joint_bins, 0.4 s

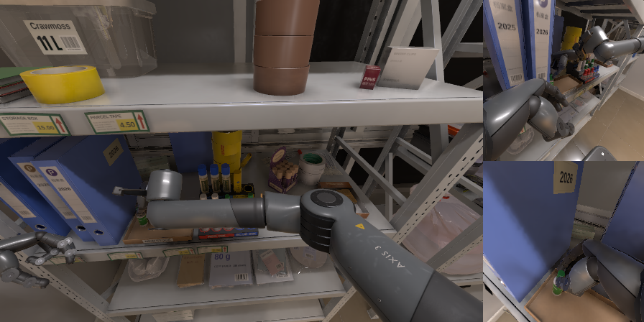R joints 79 3 -80 78 43 -47 94, 503 344 1076, -18 47 -86, 93 36 0, 9, tips 17 35 123, 25 62 125, 6 59 125, -13 40 64. L joints -35 49 49 116 119 -91 -7, 305 427 1104, -21 -67 -71, -95 31 0, 35, tips 17 -21 124, 26 -72 125, 6 -73 125, -13 -40 66. Torso joints 762. Base. Camera 138 5 1534, 81 4 -58, 5 -100 0

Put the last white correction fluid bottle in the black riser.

137 132 132 133 137 124 127 0 128 128 128 128 128 128 128 127 128 128 128 125 128 128 128 128 128 128 128 93 128 128 128 128 128 128 128 128 128 128 128 128 128 128 128 128
